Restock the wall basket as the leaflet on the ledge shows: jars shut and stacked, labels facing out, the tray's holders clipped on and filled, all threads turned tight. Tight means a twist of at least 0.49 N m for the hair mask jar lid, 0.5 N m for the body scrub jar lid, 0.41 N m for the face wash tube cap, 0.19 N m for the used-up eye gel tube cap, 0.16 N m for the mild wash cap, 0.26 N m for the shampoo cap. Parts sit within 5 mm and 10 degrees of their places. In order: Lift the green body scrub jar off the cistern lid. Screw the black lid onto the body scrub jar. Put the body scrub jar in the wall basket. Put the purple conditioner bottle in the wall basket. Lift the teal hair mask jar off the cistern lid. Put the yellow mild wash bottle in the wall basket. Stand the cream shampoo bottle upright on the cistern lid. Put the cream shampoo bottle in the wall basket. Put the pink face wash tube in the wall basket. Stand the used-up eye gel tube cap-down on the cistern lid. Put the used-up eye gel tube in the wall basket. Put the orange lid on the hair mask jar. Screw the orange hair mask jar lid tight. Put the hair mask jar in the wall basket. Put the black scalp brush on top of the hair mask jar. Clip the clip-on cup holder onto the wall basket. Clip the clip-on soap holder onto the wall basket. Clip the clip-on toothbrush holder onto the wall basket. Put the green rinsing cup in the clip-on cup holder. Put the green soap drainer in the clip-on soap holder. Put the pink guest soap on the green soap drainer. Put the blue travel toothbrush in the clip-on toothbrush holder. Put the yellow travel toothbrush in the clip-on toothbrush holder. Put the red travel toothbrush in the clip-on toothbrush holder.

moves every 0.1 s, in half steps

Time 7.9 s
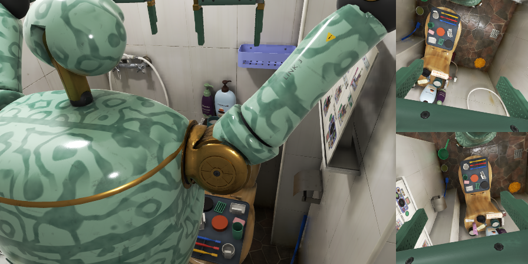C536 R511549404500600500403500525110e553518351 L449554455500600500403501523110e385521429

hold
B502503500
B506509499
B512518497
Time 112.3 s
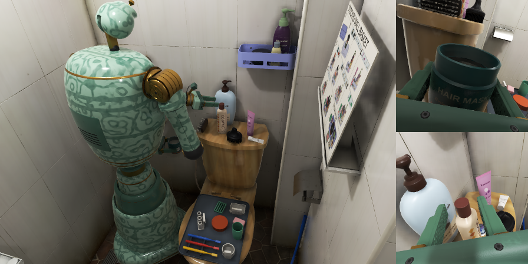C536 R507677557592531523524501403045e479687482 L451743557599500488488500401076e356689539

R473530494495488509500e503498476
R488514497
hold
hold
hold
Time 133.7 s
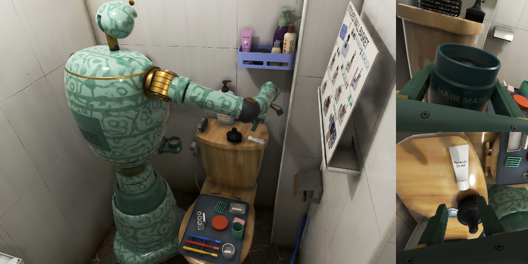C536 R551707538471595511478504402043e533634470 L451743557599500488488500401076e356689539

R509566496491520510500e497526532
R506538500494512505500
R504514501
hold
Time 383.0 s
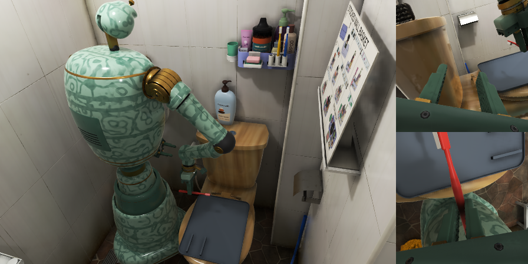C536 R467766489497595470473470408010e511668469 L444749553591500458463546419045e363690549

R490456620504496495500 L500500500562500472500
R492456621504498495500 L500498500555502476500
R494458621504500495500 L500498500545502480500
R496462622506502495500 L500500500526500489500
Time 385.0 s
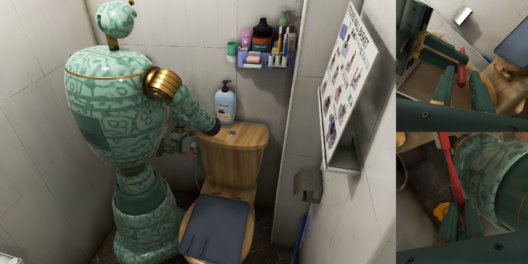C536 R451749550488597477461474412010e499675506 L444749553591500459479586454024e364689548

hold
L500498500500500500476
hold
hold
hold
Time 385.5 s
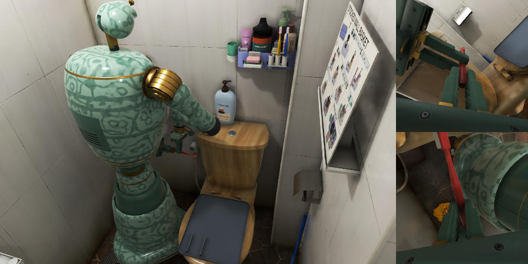C536 R451749550489597477461474412010e499675507 L444749553591501459479586454011e364689547

R500500500500502500524
hold
hold
hold
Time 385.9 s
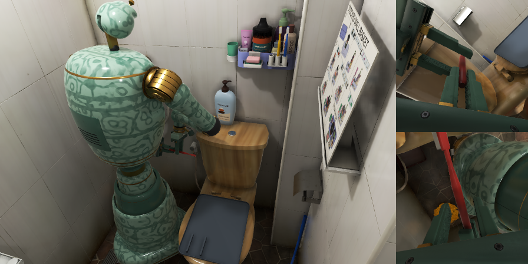C536 R451749550489597477460474412034e499675507 L444749553591500459479586454011e364689547

R498498499505500504500 L501500498490500505500
R498500499512502508500 L501500498469500514500
R498502499521504512500 L498500499445500524500
R496504501527504516500 L500498500426500533500
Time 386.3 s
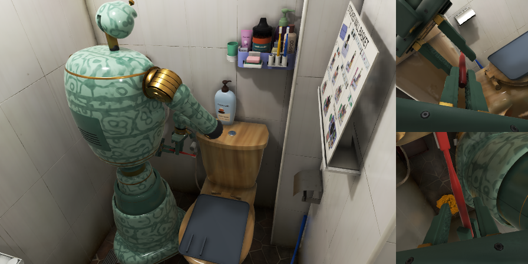C536 R451750550483597485460480411034e501676501 L444749553591501459471572437011e363690548

R495502503532504518500 L500498500414500538500
R495502503533504516500 L500498500410498539500
R498502501529504515500 L498500499407498540500
R498502501524502511500 L500500500409500540500
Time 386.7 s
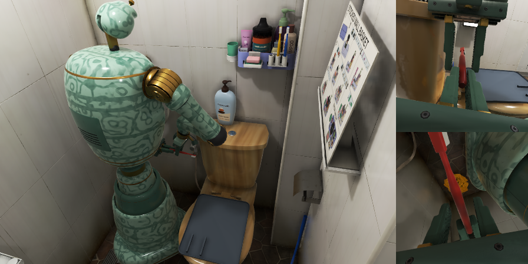C536 R450750551471595509459496409034e504675489 L444749553591500459459498409011e361690550

R498500501516502509500 L500500500409500540500
L500498500409500540500
L500498500407500540500
L500500500407500540500
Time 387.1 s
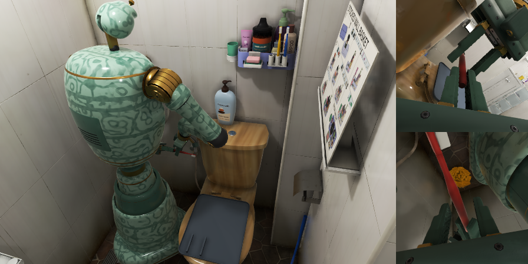C536 R450750551468594514458500409034e505675485 L445748553591500458467438428011e360690552

L498500499409500540500
L500498500409500540500
L500498500419500537500
L500500500433500531500
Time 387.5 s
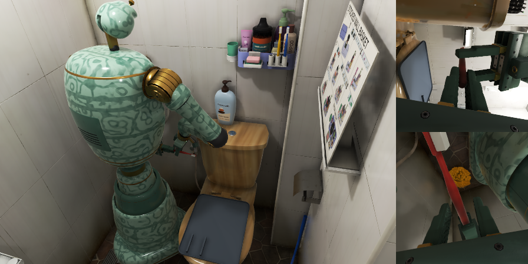C536 R450750551468594514458499409034e505675485 L444749553591500458495401489011e358690555

L500500500457500519500
L498500499481500509500
hold
hold
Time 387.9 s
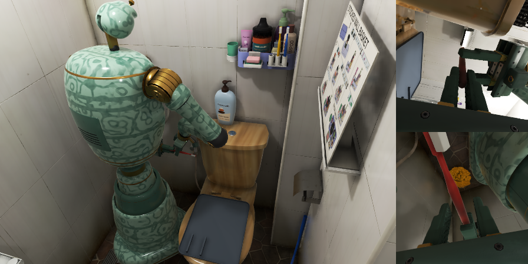C536 R450750551468594514458499409034e505675485 L444749553591501458502400503011e357690556

R500500500500500500466
hold
hold
hold
hold
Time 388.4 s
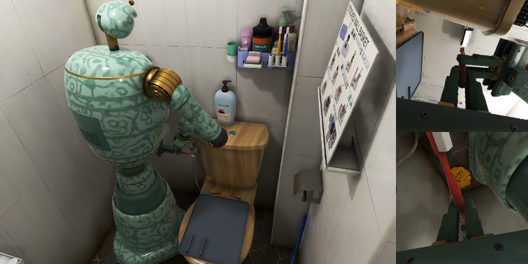C536 R450750551468594514458500409010e505675485 L444749553591501458502400503011e358690556

hold
L502498501500498500534
hold
L500500500
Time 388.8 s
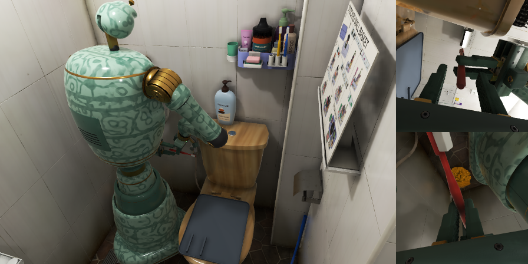C536 R450750551468594514458499409010e505675485 L445748553591501459502400503045e357690556

hold
R510498495
R525498486
R542494479501500498500
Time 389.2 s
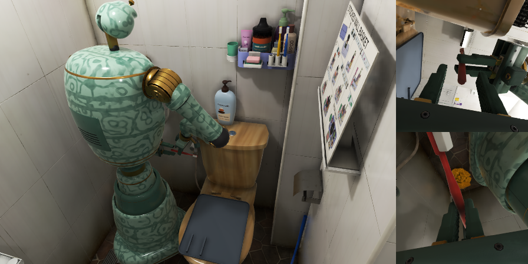C536 R453750549468594514458500409010e506674484 L444749553591501459502400503045e357690556

R557484469497498495500
R563462462493494488500
R562430459489488480500
R561408470486486477500
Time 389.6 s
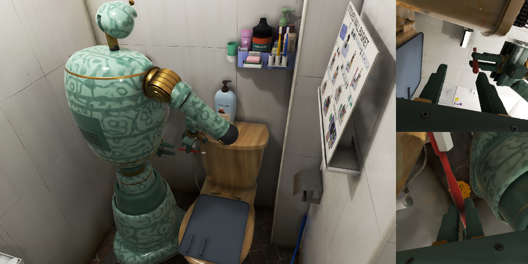C536 R467739541478597508464499407010e515666478 L444749553591500459502400503045e358690556

R565400483488484478500
R566402502490484483500
R564400516494484486500
R561398526495486488500
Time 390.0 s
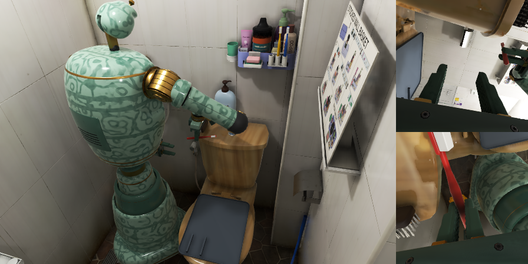C536 R481718542490599501474499403010e525654481 L444749553591500459502400503045e358690556

R555396533498488491500
R550394535500490492500
R546392534502490492500
R543390531504492493500
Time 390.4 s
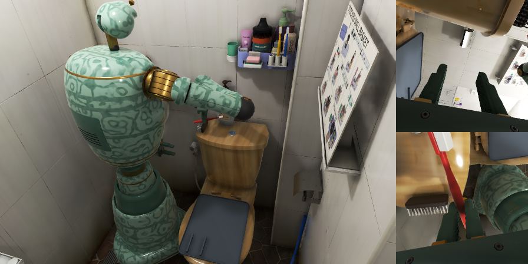C536 R492696549496600502481501402010e531642486 L444749553591500459502400503045e358690556

R542388529505492491500
R538388526505492489500
R538386521507492490500
R539386517508494488500
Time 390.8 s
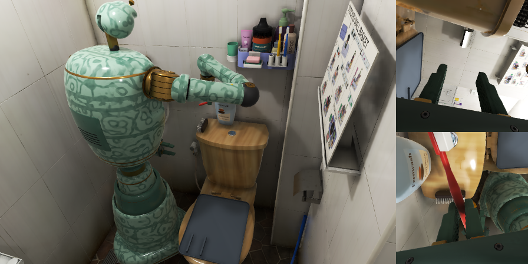C536 R500672554503600507487507401010e535629489 L444749553591500459502400503045e358690556

R540384512507494483500
R541386508507494481500
R544384504509492477500
R548386499509492476500
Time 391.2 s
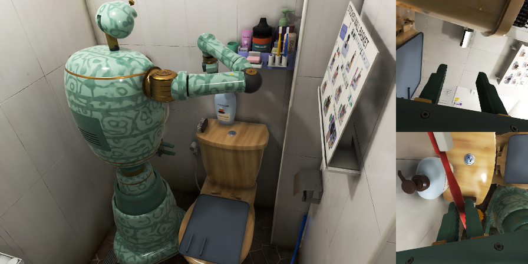C536 R510647556517597514495515401010e537614489 L444749553591500459502400503045e358690556

R552386494510494474500
R557390491511494470500
R562392489509492467500
R569394485509492463500e490444464
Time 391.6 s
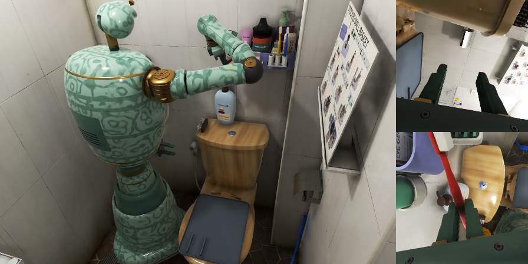C536 R523624554537590522504522403010e537602484 L444749553591500459502400503045e358690556

R576400480508494459500e491454460
R585404479505494454500e490466462
R596412478504494449500
R605426476502496444500
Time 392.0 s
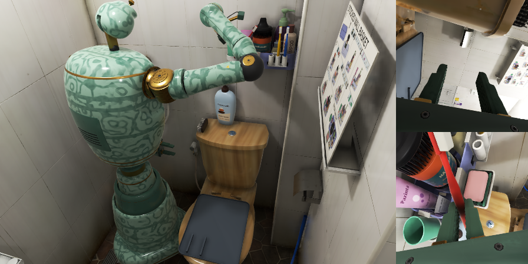C536 R539606550560575528515523404010e535595476 L444749553591500459502400503045e358690556

R613440476497498439500
R614458479492502440500
R611476484489504443500
R589490488489504453500
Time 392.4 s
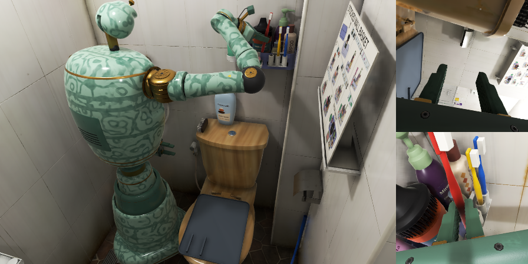C536 R563597546586545525522510403010e536604470 L444749553591501459502400503045e357690556

R558498494490502468500
R530502498495502482500
R510502501
R502502501
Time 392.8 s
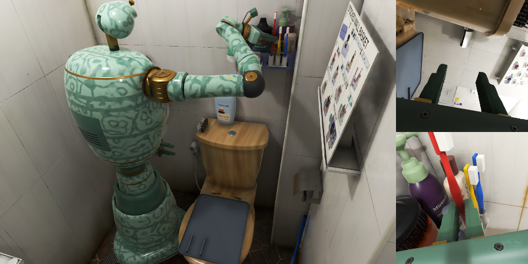C536 R571597545592532521522502402010e536607468 L444749553591501459502400503045e357690556

hold
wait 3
R498500501
hold
hold
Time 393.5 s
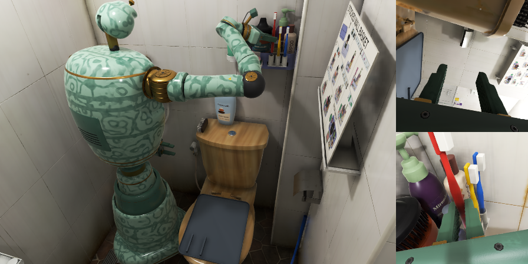C536 R571597546592533521522503402010e536607468 L444749553591501459502400503045e357690556

hold
R498502499
R498506499498498499500
R498510499
R498510499498496501500
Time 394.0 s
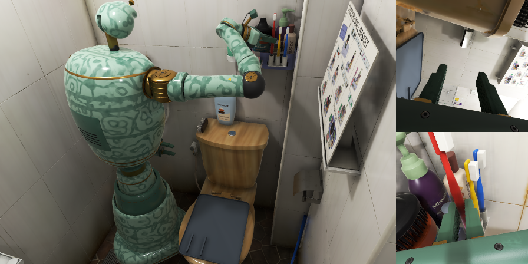C536 R571598546592533522523502403010e535608468 L444749553591501459502400503045e357690556

R498510499
R498510499
R498510499
R498510499
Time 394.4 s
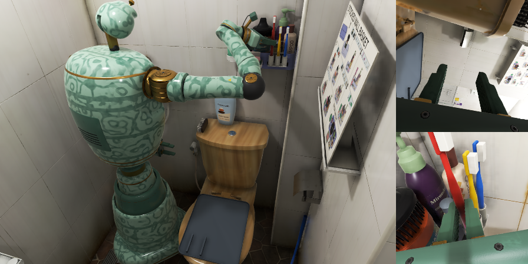C536 R571601545591533523524501403010e535608467 L444749553591501459502400503045e357690556

R500512500
R500512500
R500510500
R498510499
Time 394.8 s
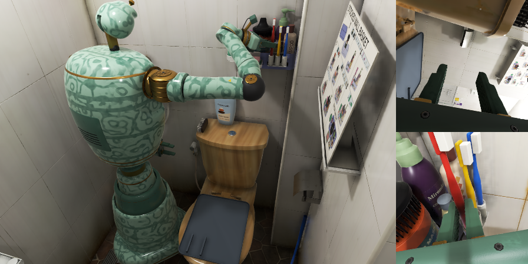C536 R571603546591533523524501403010e535609466 L444749553591501459502400503045e357690556

R500510500
R500510500
R500510500
R500512500
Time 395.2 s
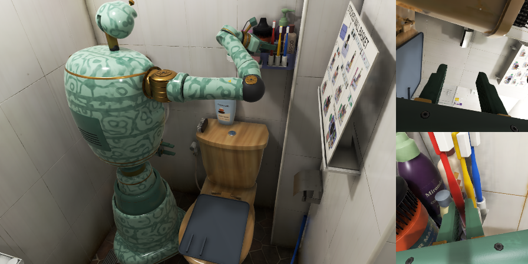C536 R571605545591534523524501403010e535610465 L444749553591501459502400503045e357690556

R500512500
R498510499
R498510499
R500510500
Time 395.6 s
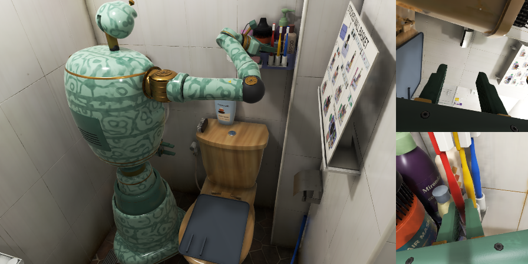C536 R570608545591534523524501403010e535610464 L444749553591501459502400503045e357690556

R500510500
R500510500
R498512499
R498510499
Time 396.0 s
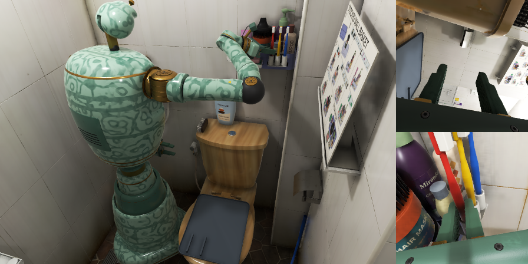C536 R571610545591533523524501403010e535611464 L444749553591501459502400503045e357690556

R500498500
hold
hold
hold
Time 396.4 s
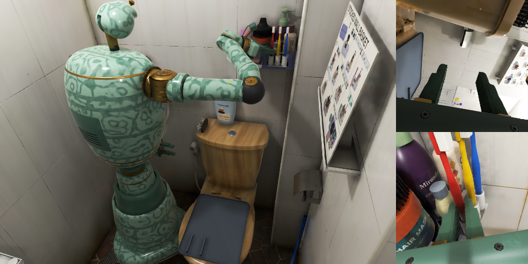C536 R571610545591534523524501403010e535611464 L445749553591501459502400503045e358690556

hold
hold
R498500499500500500510
R498500499500500500506
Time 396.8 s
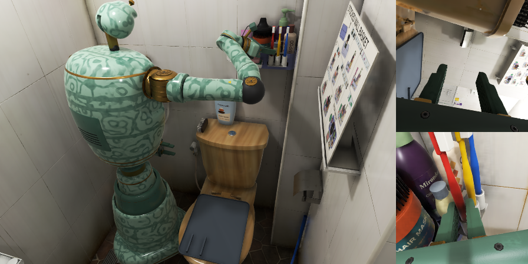C536 R570610545591534523524501403021e535611464 L444749553591501459502400503045e357690556

hold
R485498496
R465498492
R444496486498498506500
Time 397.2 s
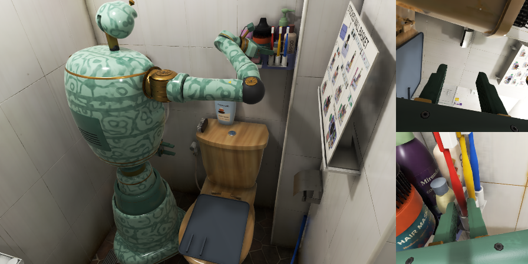C536 R567610545591534523524501403016e535611464 L444749553591501459502400503045e357690556

R433496481496496515500
R441498475489490537500
R457504469486482556500
R467514457481472565500
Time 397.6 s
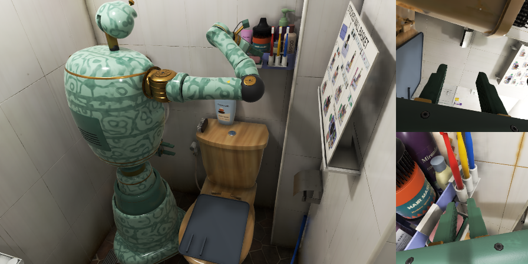C536 R555610539579556527531501405016e534607461 L444749553591500459502400503045e357690556

R471526448480464563540
R490552447476460547540
R514584452471456527523
R534606470472460511500
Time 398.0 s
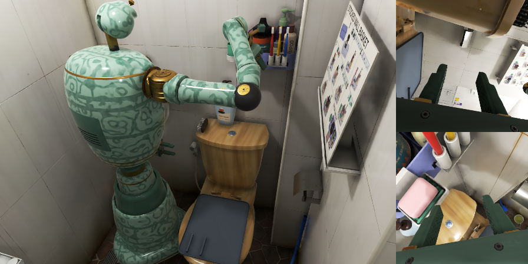C536 R553619530549582531553500415060e528608447 L444749553591501459502400503045e358690556

R541612493477468500500
R542614512482476497500
R540614520487480496500
R529618517495482496500
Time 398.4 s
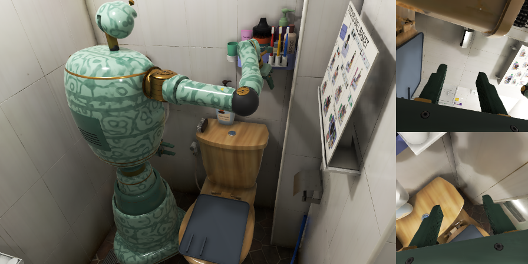C536 R562646530540587527571488431060e526609445 L444749553591501459502400503045e357690556

R518620511505482497500
R500616492518480495500
R484606470531476492500e456488437
R469584449538476490500e439484424
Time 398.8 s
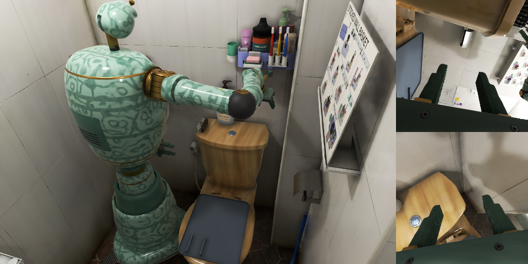C536 R563671528538583541581493441060e522609438 L444749553591501459502400503045e357690556

R459560440539478488500
R461538447532482490500
R471522464523488494500
R484510483511494497500
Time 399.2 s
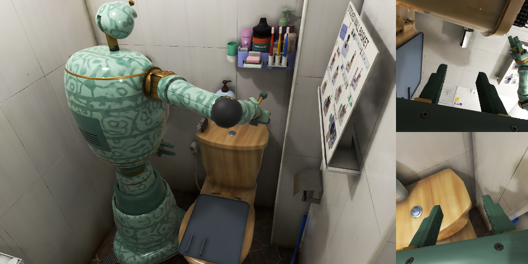C536 R556680518536568563587499451060e510606426 L444749553591501459502400503045e357690556

R493504494
hold
R500500500500500500500
hold
R499500502500500500460
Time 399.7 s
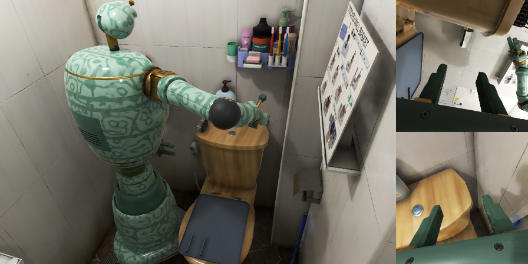C536 R555681517536567565588500452060e509607425 L444749553591501459502400503045e357690556

R507500512496506501460
R517500528491514502460
R535496552484526504500
R552488573477538506500
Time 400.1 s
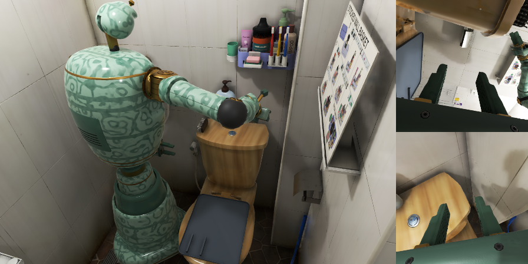C536 R561681525542573554580497440024e515610430 L444749553591501459502400503045e357690556

R557464570474542505479
R549434554472540502500
R528406518474528503500
R506392485482514503500
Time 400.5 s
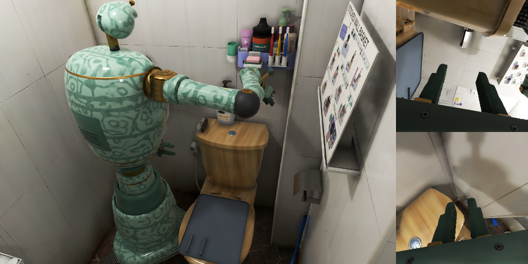C536 R569666533550582528564486425018e528613447 L445749553591501459502400503045e357690555

R495386467491506504500
R492386462494502505500
R492384469496500505500
R495384480499502504500
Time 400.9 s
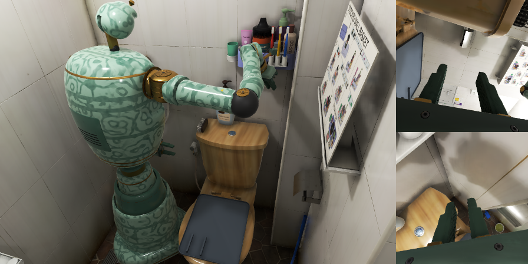C536 R568641527549584525564485424018e526610444 L444749553591500459502400503045e357690556

R498382493504502501500
R500382508510500495500
R500380521520496487500
R497378530531490478500
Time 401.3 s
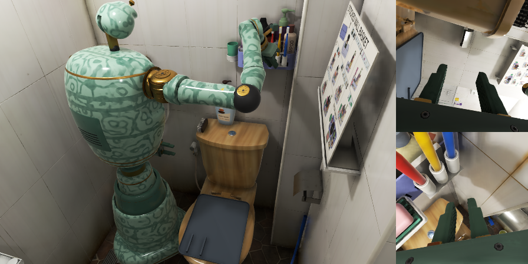C536 R568616530553577534564490424018e528608447 L444749553591500459502400503045e357690556

R489386530542482469500
R481400524550478464500
R474416511552474465500e458522436 Le500498500
R470430502549474466500e453534432
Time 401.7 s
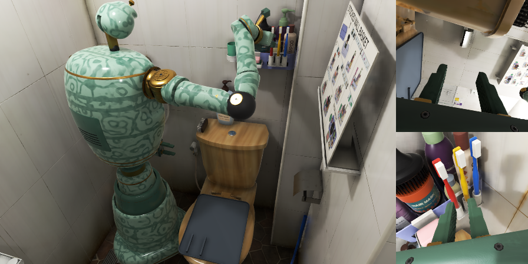C536 R564596534560546565574498433018e523609439 L444749553591501459502400503045e357690556

R473450499539478474500
R480470496526484482500
R488486499513492489500
R496494499
